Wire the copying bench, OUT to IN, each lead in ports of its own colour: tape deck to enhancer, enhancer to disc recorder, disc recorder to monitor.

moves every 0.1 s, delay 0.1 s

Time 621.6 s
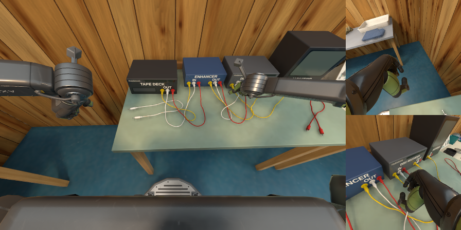C554 R576605367476588541586499552007t517531606i518563608m506543575r491540566l479539559e615537282 L412582325494591540598499518007t517469606i518437608m506456574r490460566l478461560e379515277 E500554

B500532500
B500519500
hold
hold
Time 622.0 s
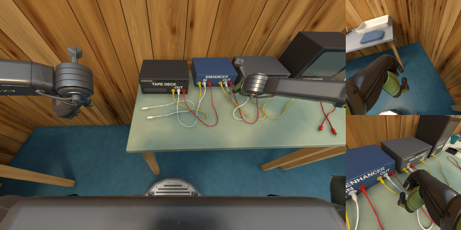C554 R577605367476588541586499551006t517531606i518562608m506543575r491540566l479539559e616537282 L413582325494591540598499518007t517469606i518437608m506456574r490460566l478461560e381514278 E500554

hold
hold
hold
hold
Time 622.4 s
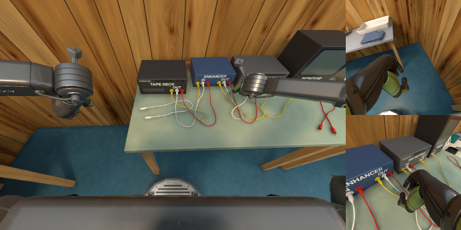C554 R576605367476588541586500552006t517531606i518562608m506543575r491540566l479539559e614537282 L411582325493591540598500518007t517469606i518437608m506456574r490460566l478461560e378515277 E500554

hold
hold
hold
R490499496500496500500
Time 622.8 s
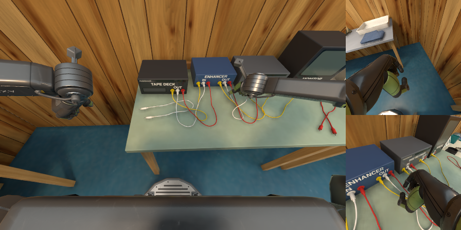C554 R576605367476588541586500552006t517531606i518562608m506543575r491540566l479539559e614537282 L411582325493591540598499518007t517469606i518437608m506456574r490460566l478461560e378515277 E500554

R478499492500492500500
R467500489499489499500
R459500487499486499500
R454500486500484499500
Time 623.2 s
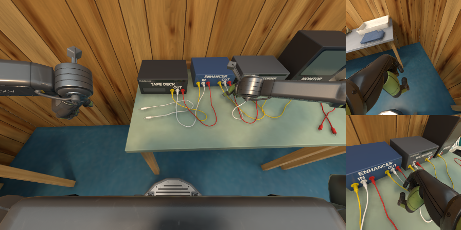C554 R562605363470589535576500565006t517531606i518562608m506543575r491540566l479539559e613537285 L411582325493591540598499518007t517469606i518437608m506456574r490460566l478461560e379515277 E500554

R454500486500484500500e488495513
R454500486499484500500e487495514
R454499485499484499500e486497515
R454500485499483499500e483498516
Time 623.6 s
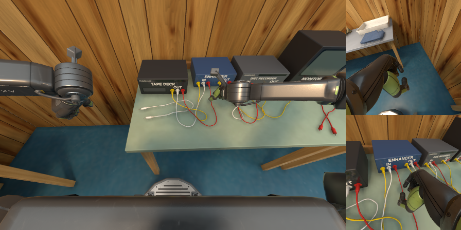C554 R541606357464589526558500581006t517531606i518562608m506543575r491540566l479539559e607535291 L411582325493591540598499518007t517469606i518437608m506456574r490460566l478461560e379515277 E500554

R453500486500483499500e481498517
R454501485500484500500e480499517
R454500485499484500500
R454500485499484499500
